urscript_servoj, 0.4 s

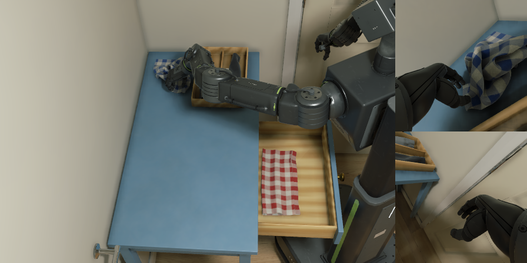R joints 122 26 -135 135 -128 66 -54, 428 -99 922, 0 0 -100, 99 -12 0, 34, tips 13 16 104, 18 62 105, 4 63 105, -10 63 102, -23 65 92. L joints 80 39 -107 56 55 -64 95, 648 417 809, 1 2 -100, -49 -87 -2, 25, tips 12 -20 105, 18 -58 106, 3 -58 105, -11 -59 102, -23 -61 92. Torso joints 693. Base. Camera -579 772 2154, 58 -19 -79, -41 -91 -8
servoj([2.1273, 0.4540, -2.3544, 2.3515, -2.2326, 1.1524, -0.9492]) # right
rq_move(148) # right
set_thumb([0.013, 0.016, 0.104]) # right
set_index([0.018, 0.062, 0.105]) # right
set_middle([0.004, 0.063, 0.105]) # right
set_ring([-0.010, 0.063, 0.102]) # right
set_little([-0.023, 0.065, 0.092]) # right
servoj([1.3970, 0.6893, -1.8694, 0.9806, 0.9541, -1.1094, 1.6665]) # left
rq_move(174) # left
set_thumb([0.012, -0.020, 0.105]) # left
set_index([0.018, -0.058, 0.106]) # left
set_middle([0.003, -0.058, 0.105]) # left
set_ring([-0.011, -0.059, 0.102]) # left
set_little([-0.023, -0.061, 0.092]) # left
set_torso([0.693])
set_base([0.000, 0.000, 0.0000])

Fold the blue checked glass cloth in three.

rq_move(149) # right
set_thumb([0.013, 0.017, 0.104]) # right
set_little([-0.023, 0.064, 0.092]) # right
servoj([1.3548, 0.6579, -1.8635, 0.9216, 0.9468, -1.0735, 1.6695]) # left
rq_move(163) # left
set_thumb([0.012, -0.019, 0.105]) # left
set_index([0.018, -0.061, 0.106]) # left
set_middle([0.003, -0.061, 0.105]) # left
set_ring([-0.011, -0.060, 0.102]) # left
set_little([-0.023, -0.062, 0.092]) # left
set_base([0.000, 0.000, 0.0003])
